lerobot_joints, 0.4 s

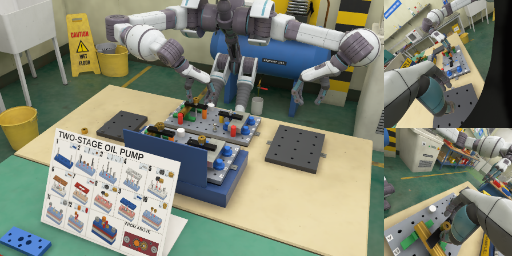R joints 131 30 -91 92 124 -68 -53, 706 54 111, 0 0 -100, -34 94 0, 42, tips 21 24 154, 34 86 155, 9 86 154. L joints 124 69 -69 79 120 -95 -64, 717 501 197, -1 1 -100, -17 99 1, 40, tips 21 -28 153, 33 -88 155, 9 -88 155. Torso joints 288. Base. Camera 2013 506 877, -78 -29 -55, -35 94 -1
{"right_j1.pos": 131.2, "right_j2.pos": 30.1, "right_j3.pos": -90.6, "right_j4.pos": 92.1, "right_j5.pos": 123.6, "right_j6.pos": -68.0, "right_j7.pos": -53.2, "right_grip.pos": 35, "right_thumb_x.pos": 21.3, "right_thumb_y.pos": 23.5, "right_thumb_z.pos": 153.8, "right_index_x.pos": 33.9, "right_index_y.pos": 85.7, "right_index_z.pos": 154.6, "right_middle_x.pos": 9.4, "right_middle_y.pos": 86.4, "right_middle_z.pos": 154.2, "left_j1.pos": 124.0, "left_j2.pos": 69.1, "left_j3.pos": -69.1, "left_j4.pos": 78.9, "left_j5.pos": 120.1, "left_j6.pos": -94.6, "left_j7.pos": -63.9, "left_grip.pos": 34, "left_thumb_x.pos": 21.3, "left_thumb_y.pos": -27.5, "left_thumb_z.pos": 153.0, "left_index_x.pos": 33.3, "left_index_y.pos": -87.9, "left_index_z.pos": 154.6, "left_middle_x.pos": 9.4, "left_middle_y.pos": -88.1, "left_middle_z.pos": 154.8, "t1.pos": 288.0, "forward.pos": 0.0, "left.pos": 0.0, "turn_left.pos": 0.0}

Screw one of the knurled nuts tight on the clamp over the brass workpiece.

{"right_j1.pos": 131.4, "right_j2.pos": 30.4, "right_j3.pos": -90.6, "right_j4.pos": 94.0, "right_j5.pos": 123.2, "right_j6.pos": -67.3, "right_j7.pos": -51.6, "right_grip.pos": 23, "right_thumb_x.pos": 25.4, "right_thumb_y.pos": 34.4, "right_thumb_z.pos": 152.8, "right_index_x.pos": 33.9, "right_index_y.pos": 85.7, "right_index_z.pos": 154.6, "right_middle_x.pos": 9.4, "right_middle_y.pos": 86.5, "right_middle_z.pos": 154.2, "left_j1.pos": 124.0, "left_j2.pos": 69.2, "left_j3.pos": -69.1, "left_j4.pos": 78.9, "left_j5.pos": 120.2, "left_j6.pos": -94.6, "left_j7.pos": -64.0, "left_grip.pos": 34, "left_thumb_x.pos": 21.5, "left_thumb_y.pos": -27.2, "left_thumb_z.pos": 153.1, "left_index_x.pos": 33.3, "left_index_y.pos": -87.8, "left_index_z.pos": 154.6, "left_middle_x.pos": 9.4, "left_middle_y.pos": -88.1, "left_middle_z.pos": 154.9, "t1.pos": 288.0, "forward.pos": 0.1, "left.pos": 0.0, "turn_left.pos": 0.0}
